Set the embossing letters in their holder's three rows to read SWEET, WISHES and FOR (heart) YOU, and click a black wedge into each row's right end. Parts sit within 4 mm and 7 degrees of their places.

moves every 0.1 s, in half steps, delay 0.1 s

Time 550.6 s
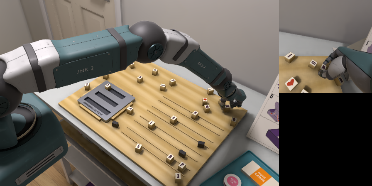C543 R582697440488597521598508517010t515530624i516566626m506544574e499589388

Ri500494500
Rt500502499i500497499
Rt500503498i500496498m500500497
R500492500
R500474500t500507499i501494499m500500497
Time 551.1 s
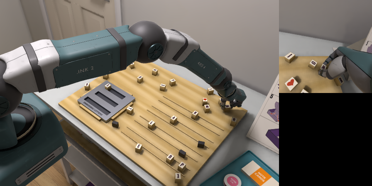C543 R582697440488597521598509517009t515530624i515564625m507544573e499589388

R497458500499498501500m500500497
R494446503496494501500
R484450506490486501500
R467466511484476501500
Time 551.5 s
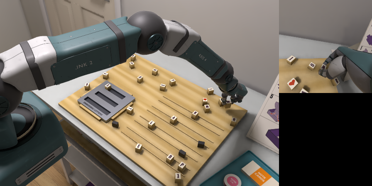C543 R581687441487597518598509520008t515531625i515564626m507544569e498579389

R444482519474458502500
R418492529463436504500
R401498534459420505500
R395500536459414505500
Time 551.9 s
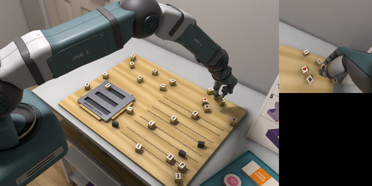C543 R567684444484598491584518552008t515531625i515564626m507544569e494572394

R394500535460412507500
R392500533463410510500
R392500531466410510500
R392500531468408510500
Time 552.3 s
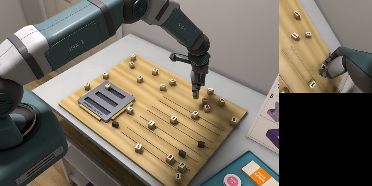C543 R545684449497590457535541584008t515531625i515564626m507544569e486568403

R393500528473408512500
R393502525474408513500
R394502524475408514500
R396500522478408515500
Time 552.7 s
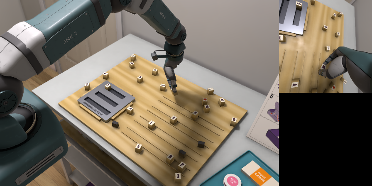C543 R523684455525581447472558577008t515531625i515564626m507544569e476566411

R397500521481408518500
R397500521481408520500
R399500520481408523500
R402498517482410525500
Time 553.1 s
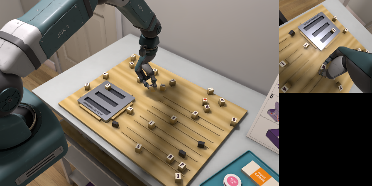C543 R501683460547579462426559531008t515531625i515564626m507544569e465566419

R403498516483410526500
R406498516485410528500
R407498517484410530500
R409498519483412535500
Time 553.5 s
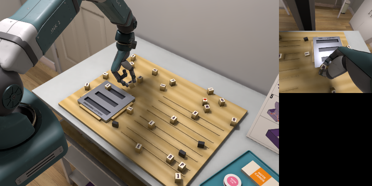C543 R480683464549586486415542468008t515531625i515564626m507544569e453567425

R426504517484428530500
R453514511492454521500
R477524505497476511500
R493528501497490506500
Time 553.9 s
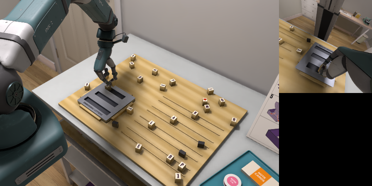C543 R465685468535594498433523429008t515531625i515564626m507544569e446572429

R500528500
R501524499
R501516499
hold
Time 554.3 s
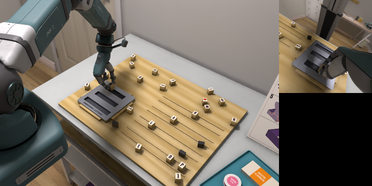C543 R464691468534594497435521427008t515531625i515564626m507544569e446577429

hold
hold
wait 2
R501502504501502499500
R498506507
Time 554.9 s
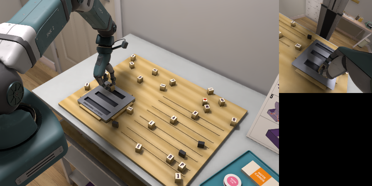C543 R465691468534594497435522428008t515531625i515564626m507544569e446577429

R496510504499502499500
R494512500497502500500
R499512501487500504500
R504510507477500505500
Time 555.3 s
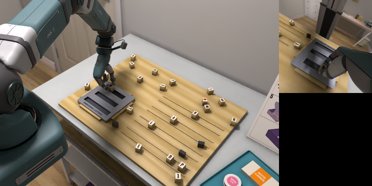C543 R464693469535594495434521428008t515531625i515564626m507544569e446583430

R502512511477502505500
R498510510483502502500t501505498m500500499
R497506503491500502500
hold
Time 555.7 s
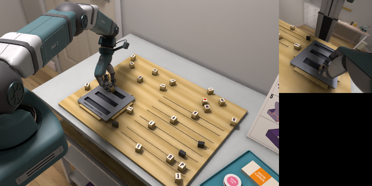C543 R464695470532593481433508426008t515531625i515564626m507544569e445600430

R500500500500500500500
R499500501
hold
hold
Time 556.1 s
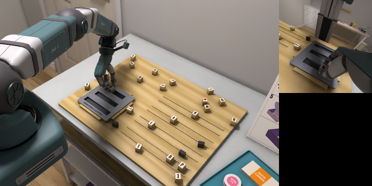C543 R464695470531593481433507426008t515531624i515564626m507544568e445600430

hold
Rt500504499i500496499
Rt500501500i500499500
Rt500498500i500502500
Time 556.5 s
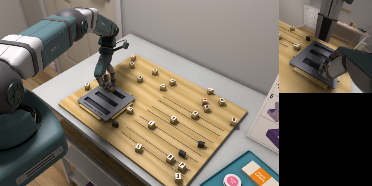C543 R464695470531593481433507426008t515531624i515564626m507544568e445600430

Rt500496500i500504500
Rt500493500i500507500m500500501
Ri500506499m500500502
Ri500503499
